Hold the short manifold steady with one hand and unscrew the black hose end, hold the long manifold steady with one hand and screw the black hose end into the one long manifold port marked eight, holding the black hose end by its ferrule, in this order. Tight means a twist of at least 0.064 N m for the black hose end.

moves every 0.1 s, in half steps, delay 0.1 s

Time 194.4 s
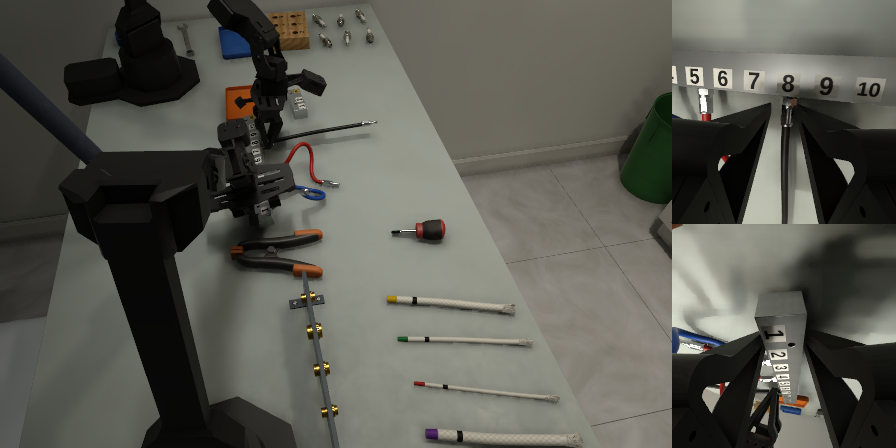C549 R466665399507590542406521472030 L464665441496600497478502597023

L512486501578486507500
L508486499552490504500
hold
L506490497512498499500
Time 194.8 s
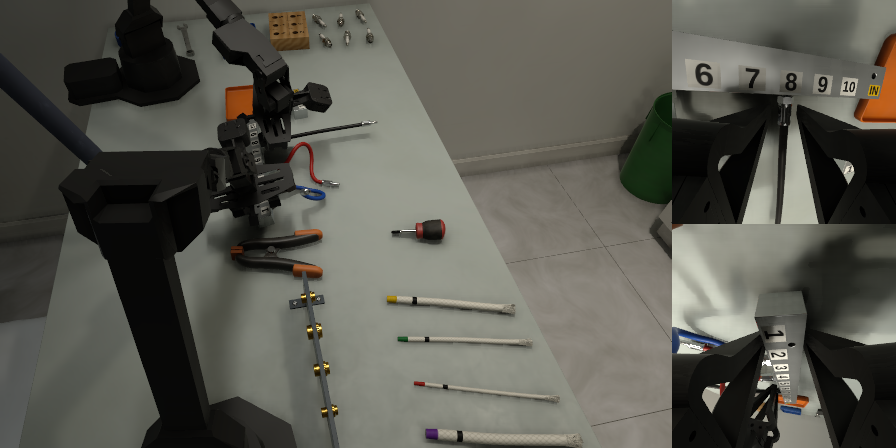C549 R466665399507590542406521472030 L465664442491594532472467590023

L507490495
hold
hold
hold
hold
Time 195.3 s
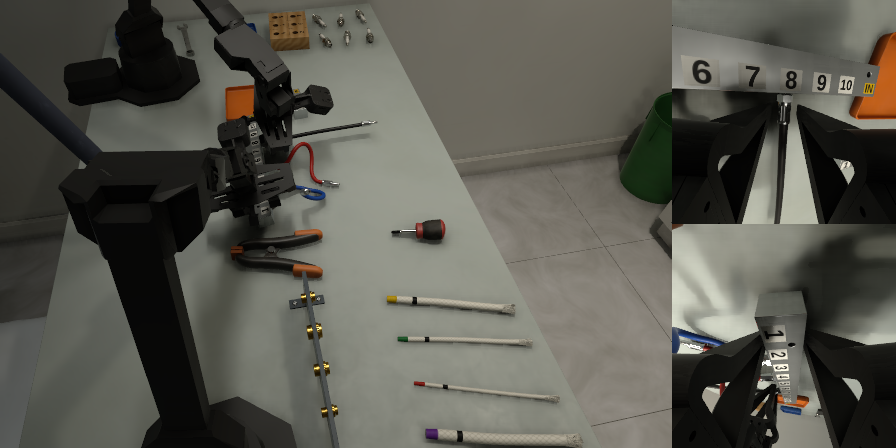C549 R466665399507590542406521472030 L465664442491594534472465589023

hold
L503490494498500498477
hold
hold
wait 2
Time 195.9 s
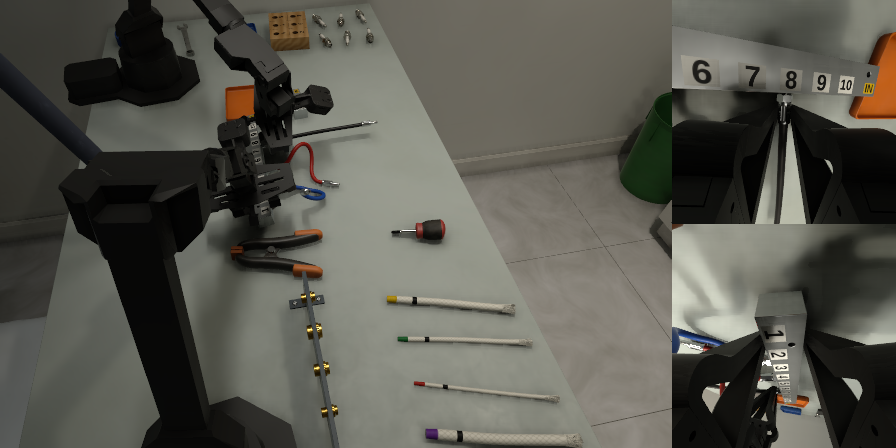C549 R466665399507590542406521472030 L465664442491594534472465589010

hold
L503486494491502495500
L505476494475506491500
L505474493453510487500
L503476492434516482500
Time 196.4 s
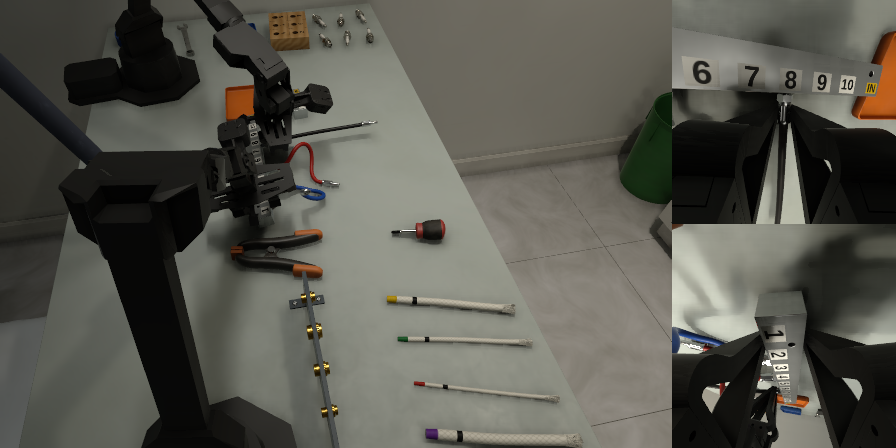C549 R466665399507590542406521472030 L465664442493596526474473593010

L503478492422518481500
L501480490416520480500
L499482490414520480500
L497482492414518478500
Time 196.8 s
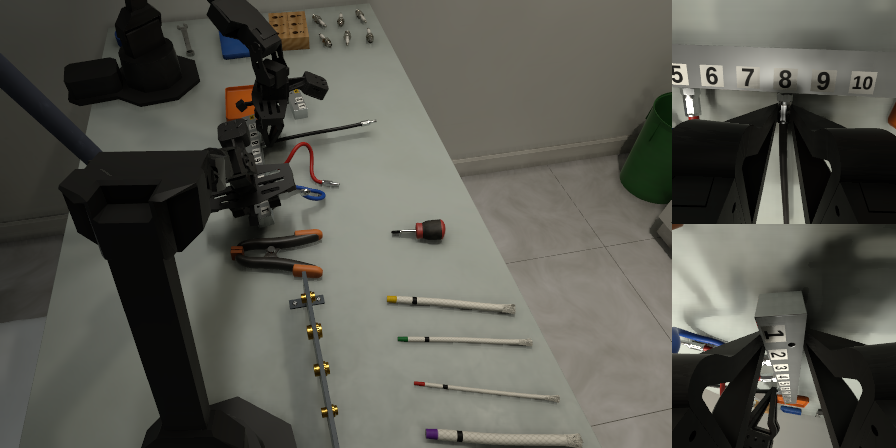C549 R466665399507590542406521472030 L464665441500599485485515598010

L493488491415518482500
L487498492417516487500
L487502492425514489500
L489500495434510493500
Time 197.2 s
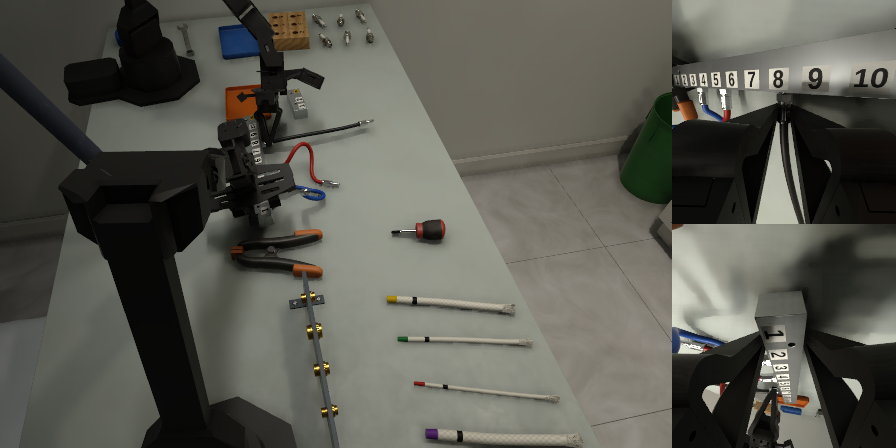C549 R466665399507590542406521472030 L463665440503582443499557582010

L493500495452506495500
L496498498
L498498498486500500513
hold
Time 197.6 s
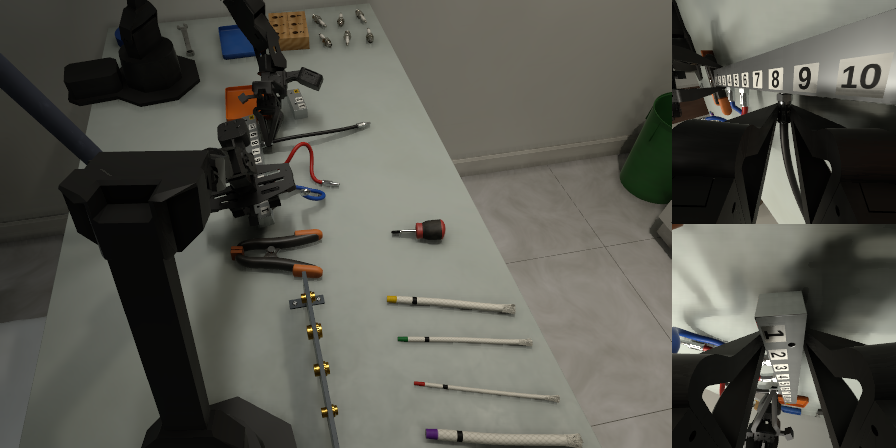C549 R466665399507590542406521472030 L462665440502570428502572570013

hold
hold
L506490501508496499500
L516480498525492497500
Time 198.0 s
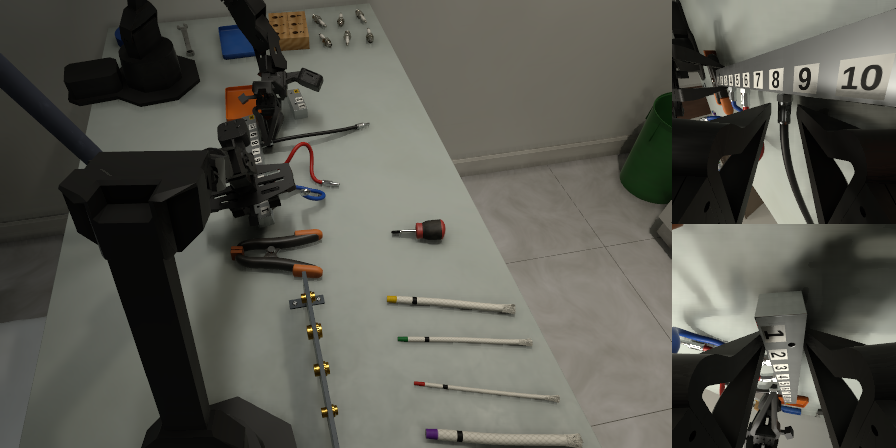C549 R466665399507590542406521472030 L462666440502570428501572570023

L523470495545488497500
L525458489559488497500
L523458491571488498500
L519472496584486504500
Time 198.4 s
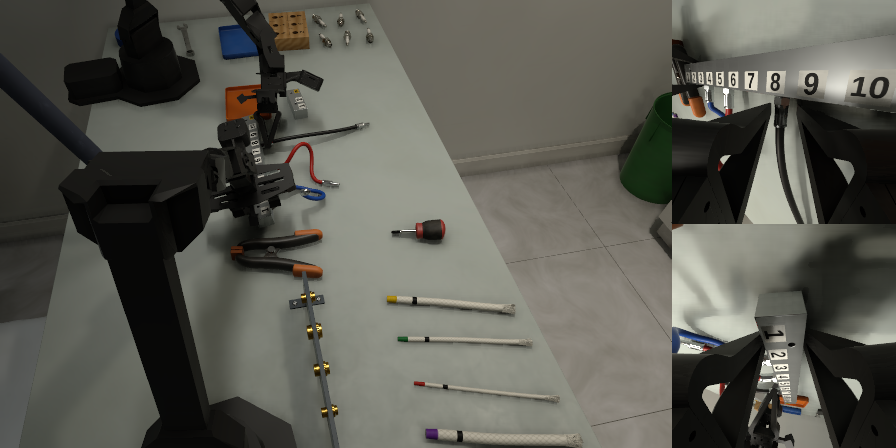C549 R466665399507590542406521472030 L462666440501588453489547587023

L518482500594486507500
L516490504602484510500
L513494506601482512500
L512488503588484508500
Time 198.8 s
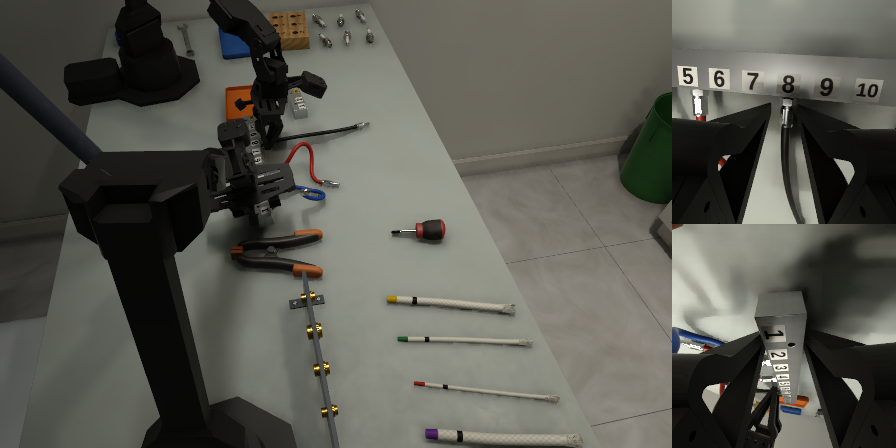C549 R466665399507590542406521472030 L464665441495600503477496597023

L510486501570488506500
L508488497544494503500
L506490497522496501477
L505490494
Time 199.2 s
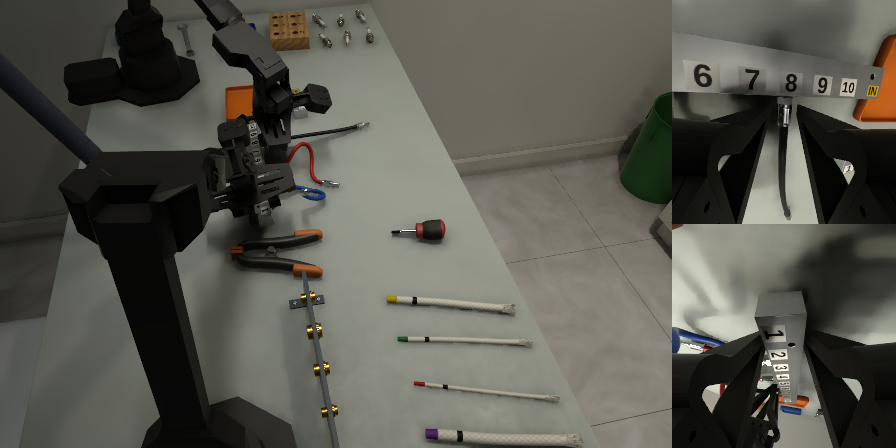C549 R466665399507590542406521472030 L464665442491594533472466590023

hold
hold
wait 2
L505488494494502497500
L505480494481504494500
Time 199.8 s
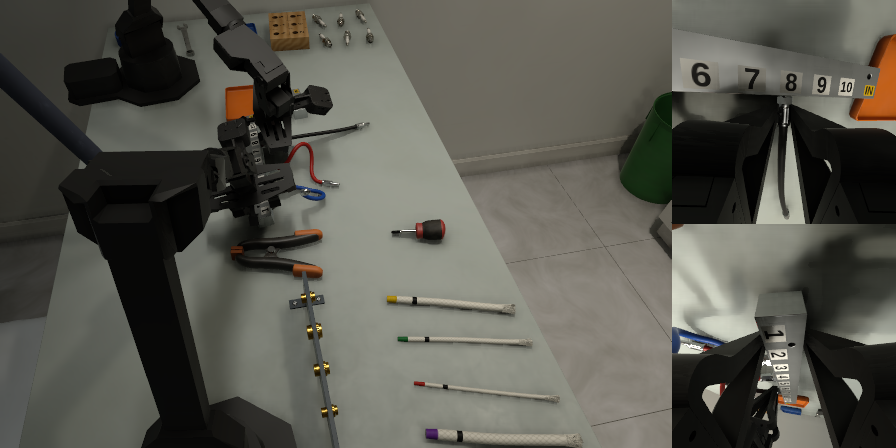C549 R466665399507590542406521472030 L465665442491594534472465589010

L505472494461508488500
L503472494440514483500
L503474492426518481500
L501476492418520481500
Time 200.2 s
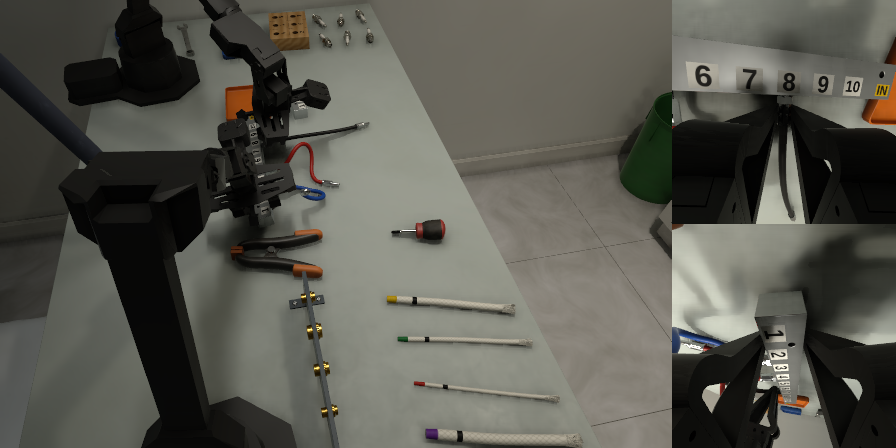C549 R466665399507590542406521472030 L464665442496599511477488597010

L501478492416520480500
L501480492414518478500
L499482492416518480500
L493492493417516485500
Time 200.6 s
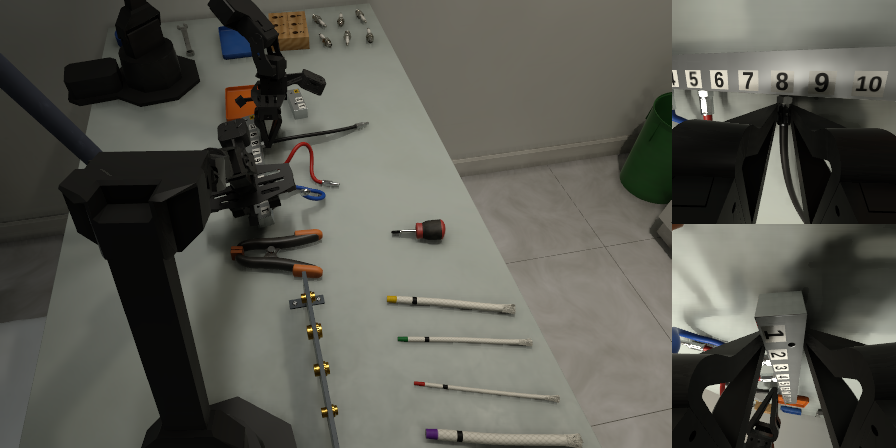C549 R466665399507590542406521472030 L463665441501594467491533594010

L489500495421514489500
L491500495431510490500
L494498497445506492500
L498498500464502496500
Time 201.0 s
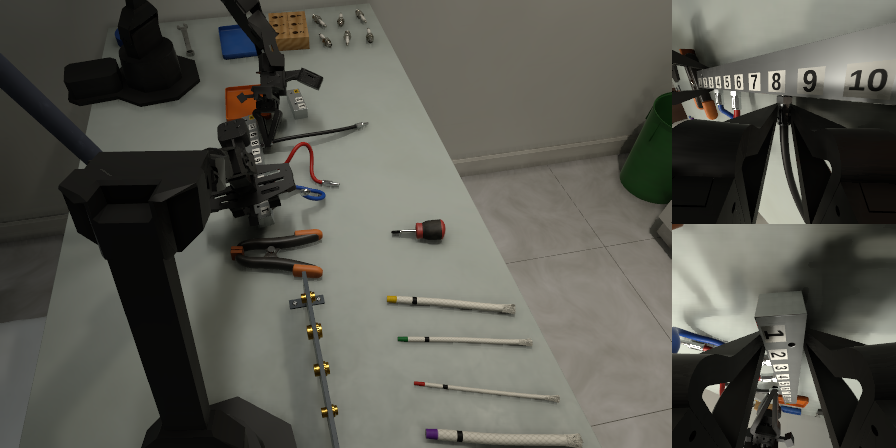C549 R466665399507590542406521472030 L462666440502575433502567575010

L500498500480500500513
hold
hold
hold
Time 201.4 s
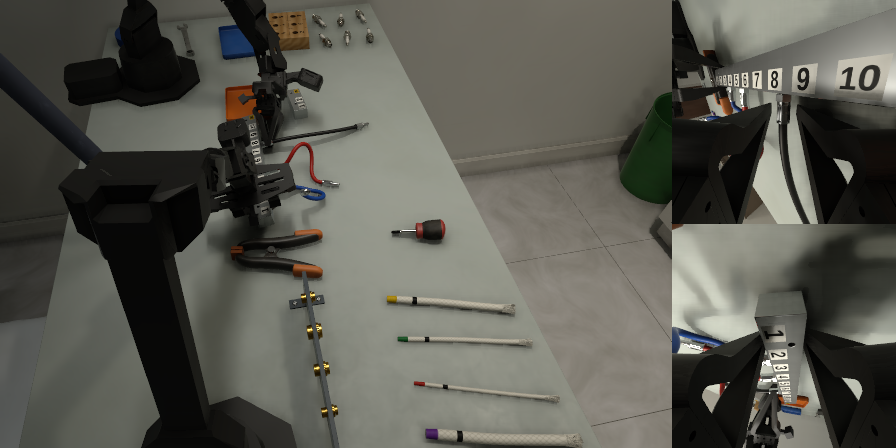C549 R466665399507590542406521472030 L462666440502569428502572569023

L502494500502498498500
L512484499518494498500
L520474498537490496500
L525462493555488496500
L525458491567488498500
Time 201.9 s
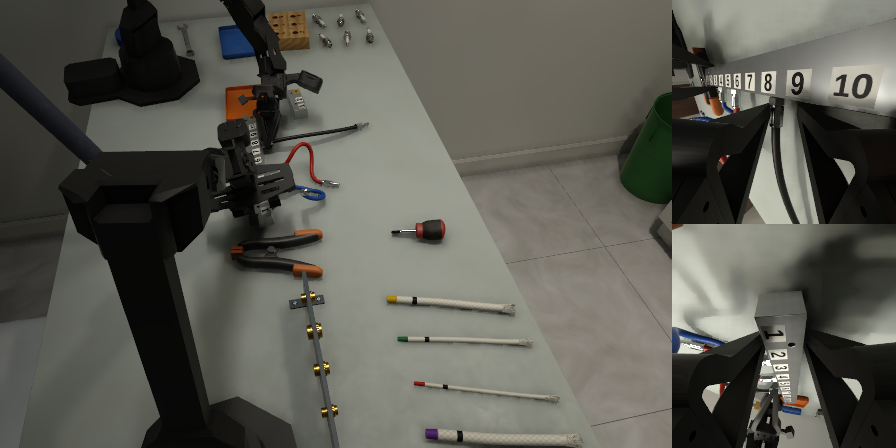C549 R466665399507590542406521472030 L462667441502578437495563578023

L521466492578486503500
L516478498590486506500
L514486502600484509500
L513494506605484512500
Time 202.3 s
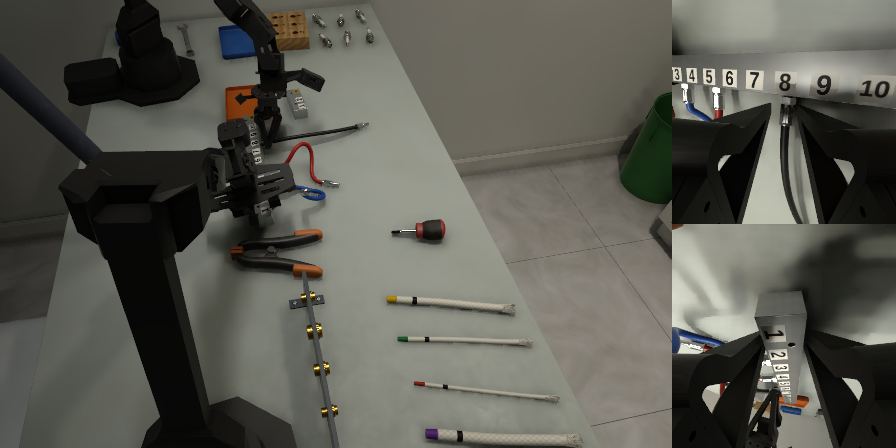C549 R466665399507590542406521472030 L463665440499597476482524595023

L514490504596484509500
L512486501578486507500
L508486499552490504500
hold
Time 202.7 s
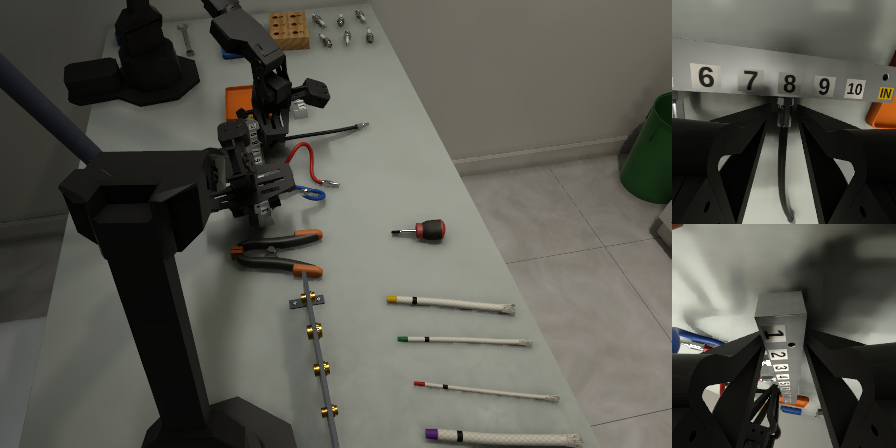C549 R466665399507590542406521472030 L464665442492596525473474593023

hold
L505490494504500498500
hold
hold
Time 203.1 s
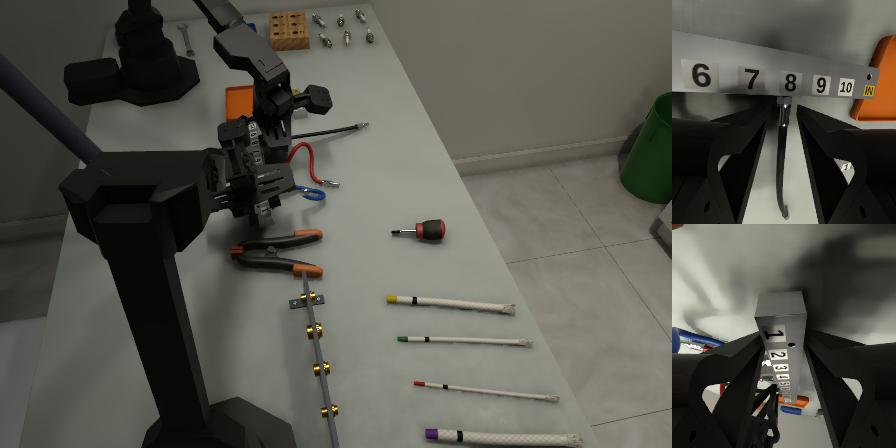C549 R466665399507590542406521472030 L464664442490594533472465589023

L505490494498500498477
hold
hold
hold
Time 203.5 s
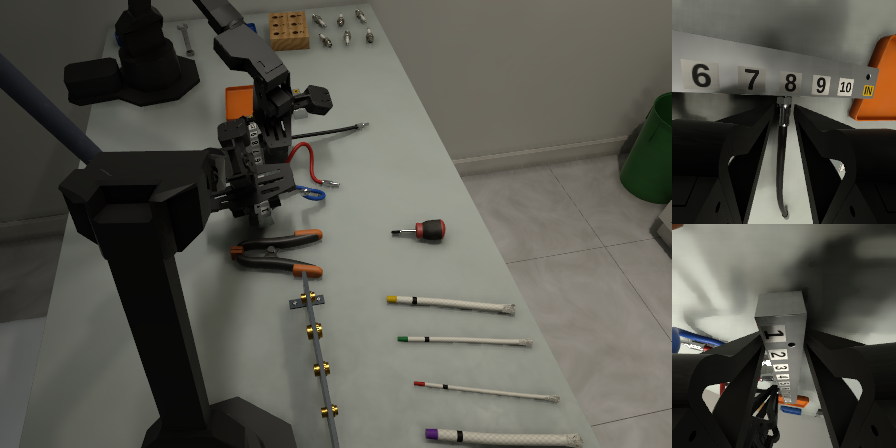C549 R466665399507590542406521472030 L464664442490594534472465589011

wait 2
L505488494496502496500
L504480496483504492500
L504472496463508488500
L502472496442512483500
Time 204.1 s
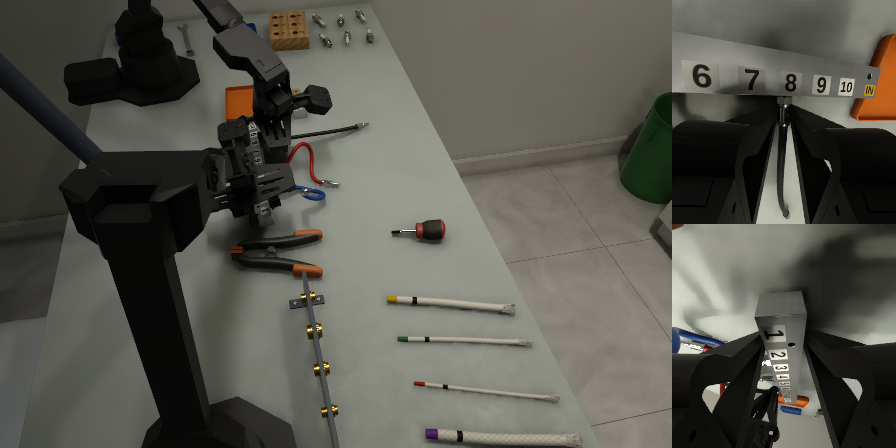C549 R466665399507590542406521472030 L464664442492595529473470592010

L503474494428516482500
L501476494420520481500
L501478494416520480500
L501478494414520478500
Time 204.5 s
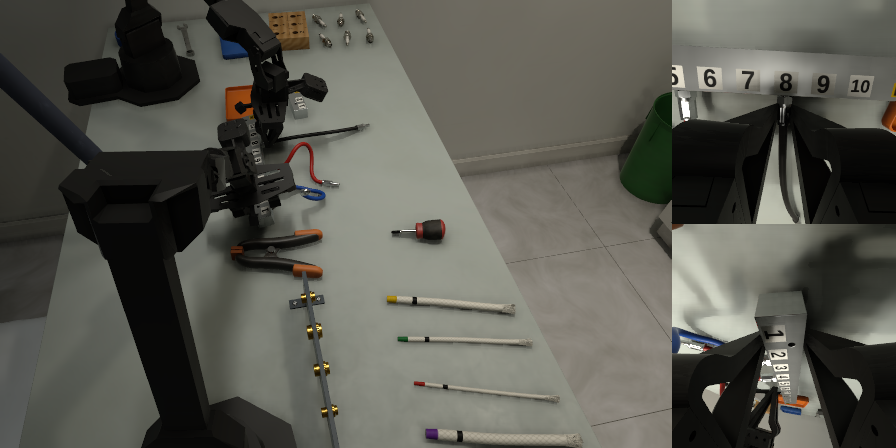C549 R466665399507590542406521472030 L464665441499600490483510598010

L499482494416518480500
L494490495417516483500
L493500495421516487500
L493500495431512490500
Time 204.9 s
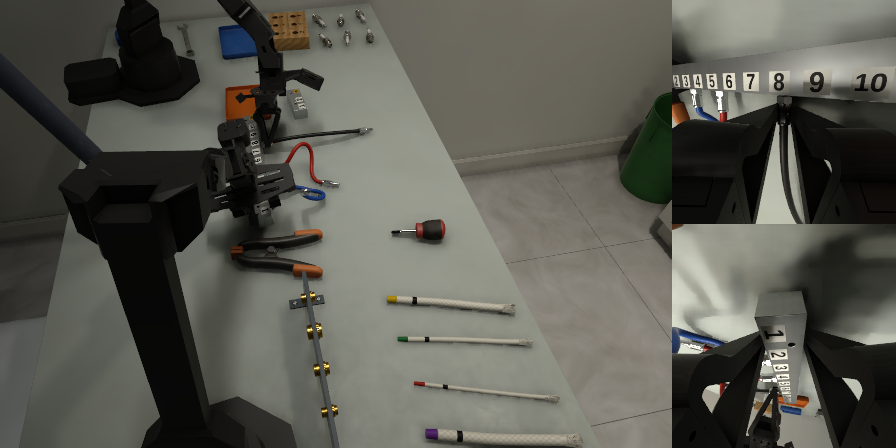C549 R466665399507590542406521472030 L462665440502585448497552585010

L496498498443508491500
L498498498462502496500
L502498500478500498513
hold
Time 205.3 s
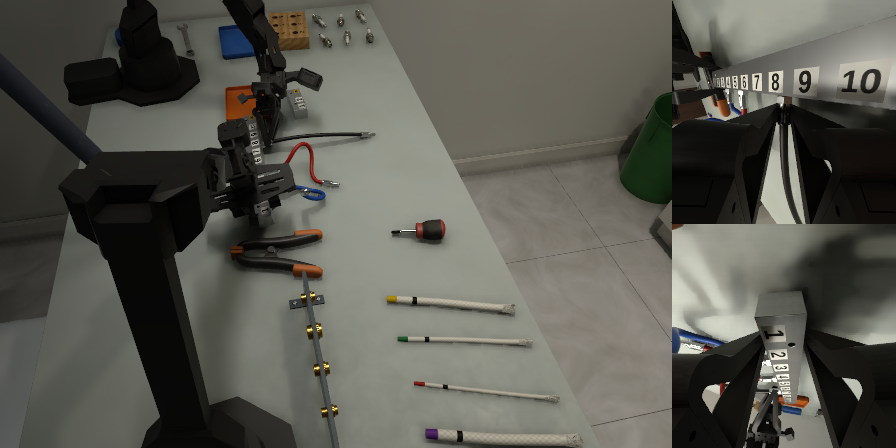C549 R466665399507590542406521472030 L462666440502570428503571570010

hold
hold
L502494500502498500500
L510486497516494500500
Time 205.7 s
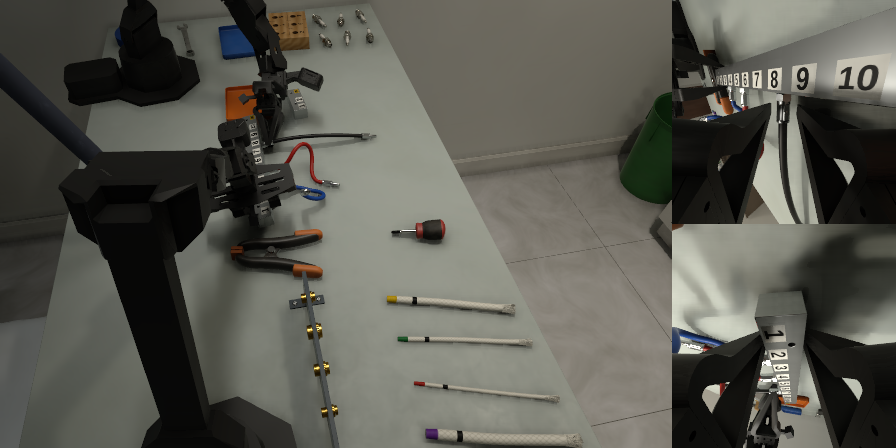C549 R466665399507590542406521472030 L462666440503569428502572569023

L521474496534490498500
L525464493553488496500
L523458491565488497500
L519464492576486501500
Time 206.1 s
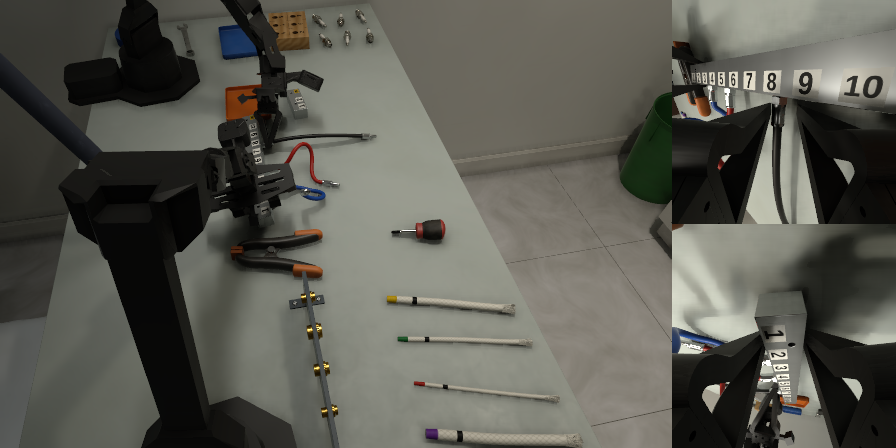C549 R466665399507590542406521472030 L463666441501588453489547587023

L516478498590486506500
L516484502598484507500
L513492506605482512500
L513490506596484509500
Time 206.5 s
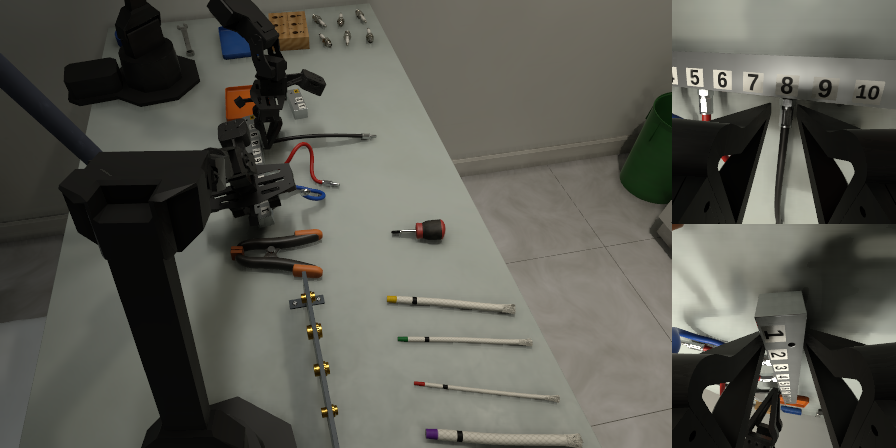C549 R466665399507590542406521472030 L464665441497600496478503597023

L512486503580486507500
L508486499556492504500
L506488497532496502477
hold
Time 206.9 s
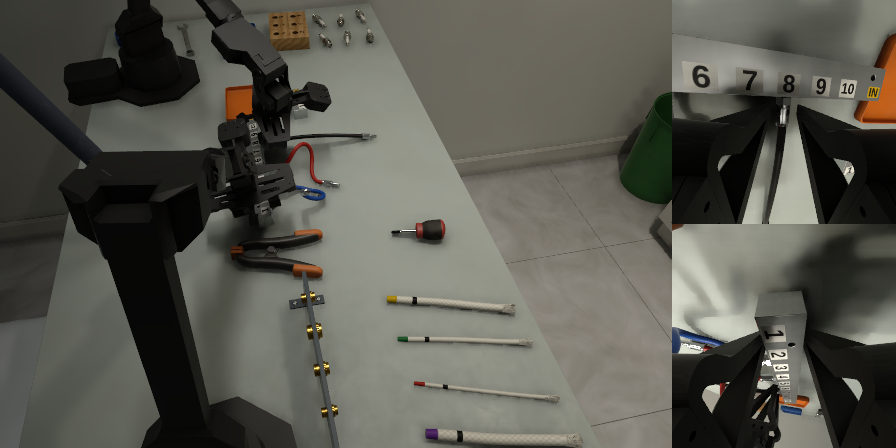C549 R466665399507590542406521472030 L464664442491594532472467590019

hold
L504490496500500498500
hold
L504484496489502495500
L506474497473504491500
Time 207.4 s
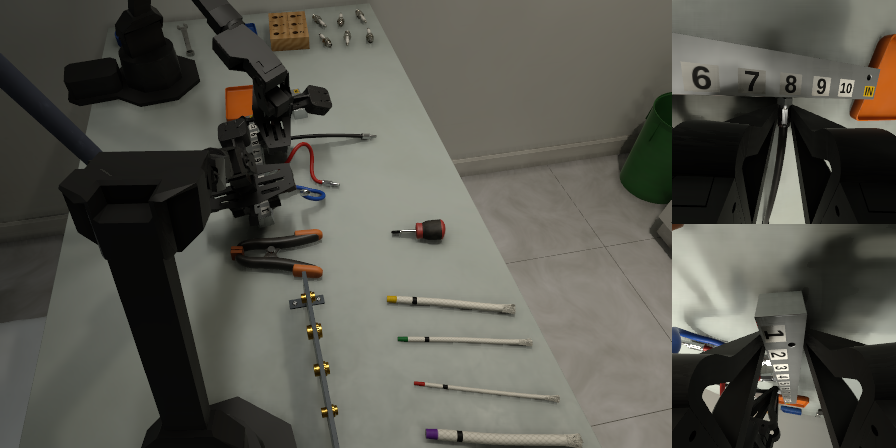C549 R466665399507590542406521472030 L464664442491594534472465590010

L504470496451510486500
L505472494434516482500
L503474494422518481500
L503476494416520480500
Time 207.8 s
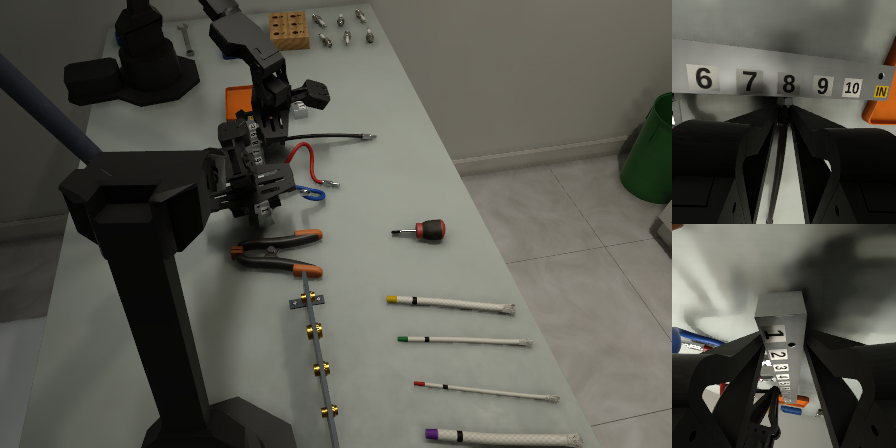C549 R466665399507590542406521472030 L464665441496599512477488597010

L503478494414520480500
L501478494414518478500
L498486496416516480500
L493494495417516487500
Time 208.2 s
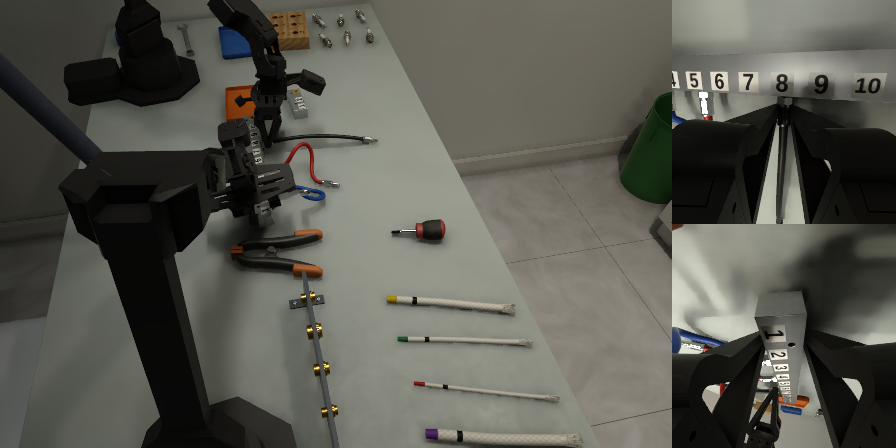C549 R466665399507590542406521472030 L463665441501594467491533594010

L492496497425512489500
L494496497437510491500
L498496500454504495500
L502494500474500497513
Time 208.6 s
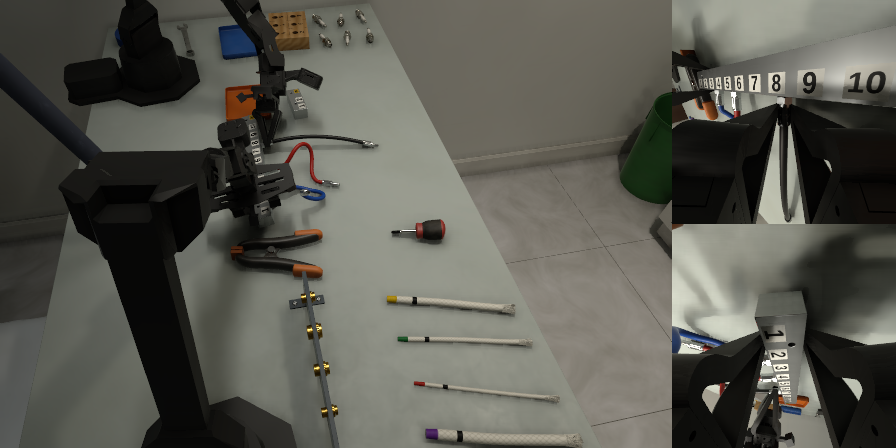C549 R466665399507590542406521472030 L461666440502574433502567574010

L504494502
L504494502494498499500
hold
hold
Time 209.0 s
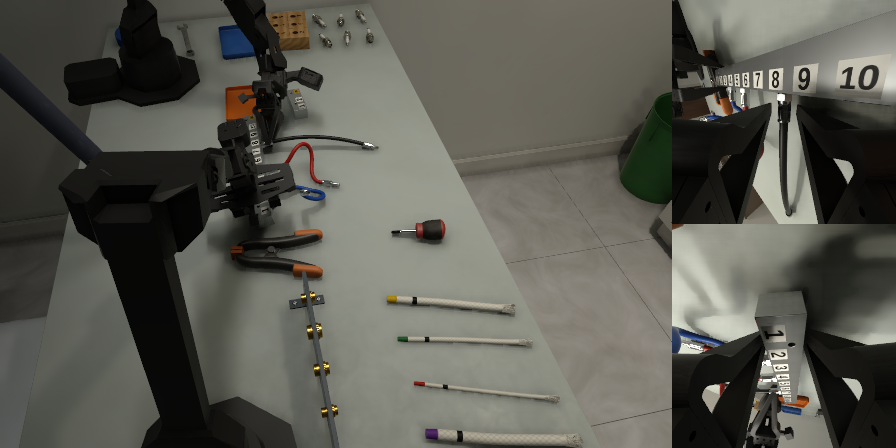C549 R466665399507590542406521472030 L462665440502569428502572569023

L506490499508496499500
L516478498527492497500
L523470497547488497500
L525458491561488497500
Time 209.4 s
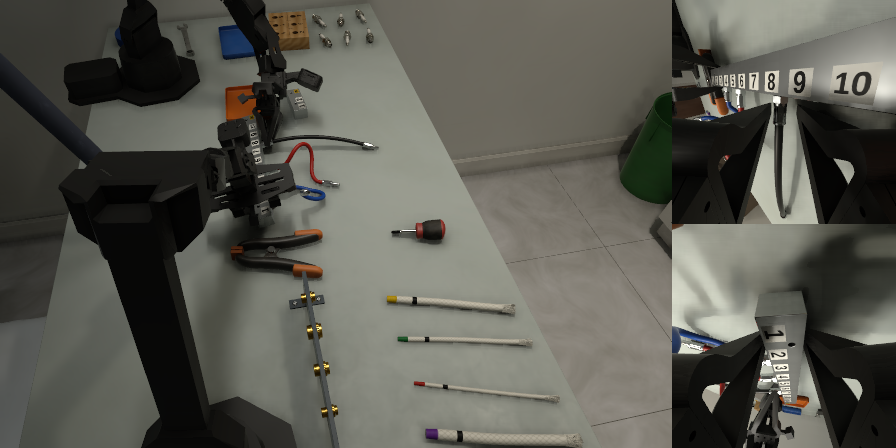C549 R466665399507590542406521472030 L461667441501575434497566575023

L523460493573488498500
L517474494584486504500
L516484500594484507500
L514492504602482510500
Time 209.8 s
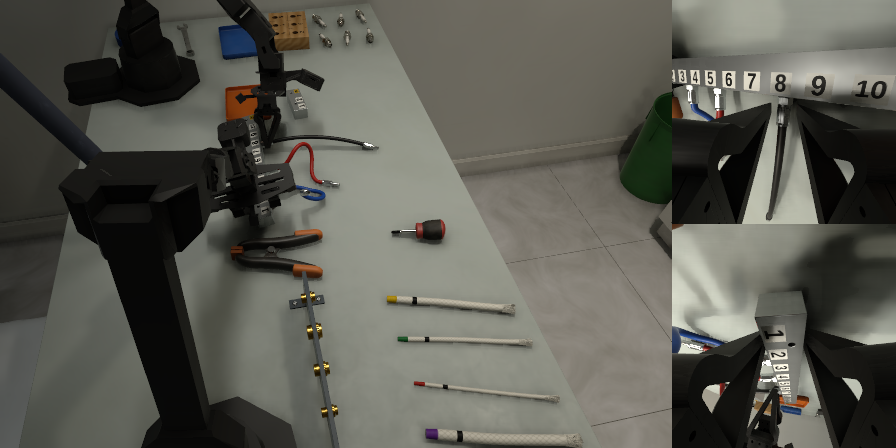C549 R466665399507590542406521472030 L463664440500595470484530594023

L513494506601482512500
L512488503587486510500
L510486499568490506500
L506488497540494503500
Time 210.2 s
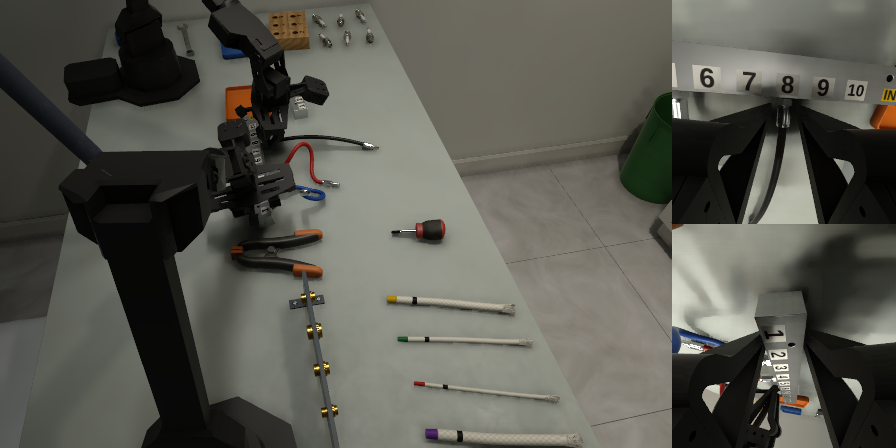C549 R466665399507590542406521472030 L464665442493597521474478594023

hold
hold
hold
L505490494500500498500
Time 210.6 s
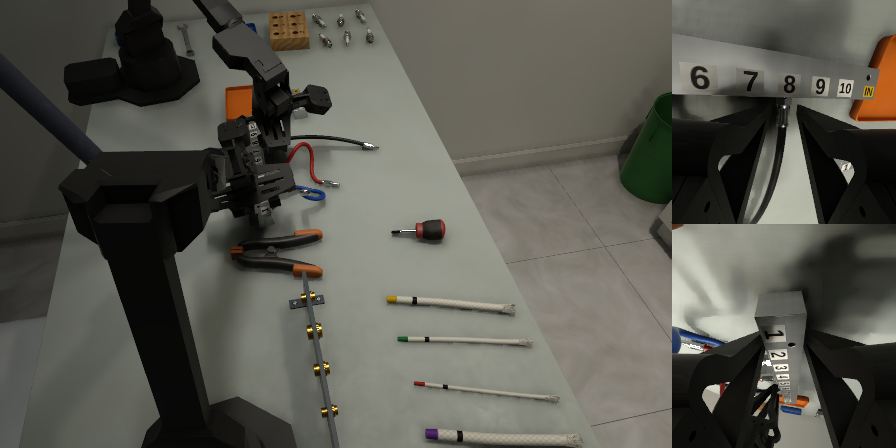C549 R466665399507590542406521472030 L464664442491594533472465590023

hold
hold
L505490494498500498477
hold
hold
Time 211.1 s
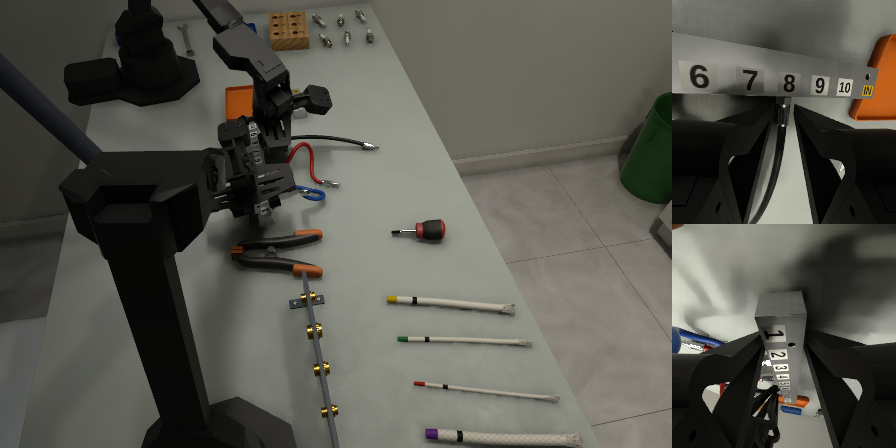C549 R466665399507590542406521471030 L464664442491594534472465590011

hold
hold
hold
L504484496491502495500
L504474498475506491500
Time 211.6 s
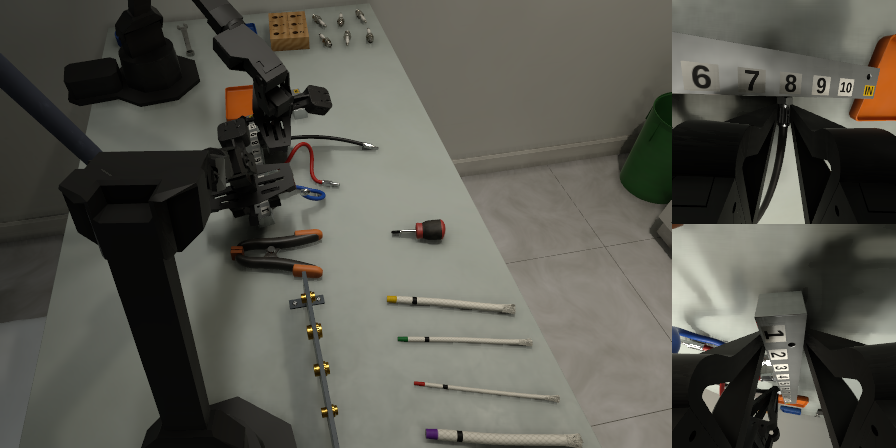C549 R466665399507590542406521472030 L464664442491594533472465590010

L504472498453510485500
L504474496434516482500
L505476494422518481500
L503476494418520481500
